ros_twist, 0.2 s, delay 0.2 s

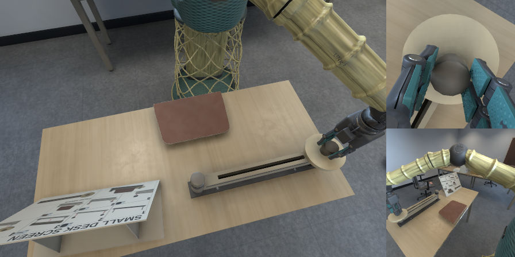R 826 296 901, 0 0 -100, 94 34 0, 41. Base. Camera 1043 -154 1507, -46 2 -89, 7 100 -1

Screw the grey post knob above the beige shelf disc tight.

twist: {linear: {x: -0.002, y: -0.002, z: -0.001}, angular: {x: 0.02, y: -0.01, z: -1.83}}
gripper: {position: 0.035}
cmd_vel: {linear: {x: 0.000, y: 0.000}, angular: {z: 0.00}}
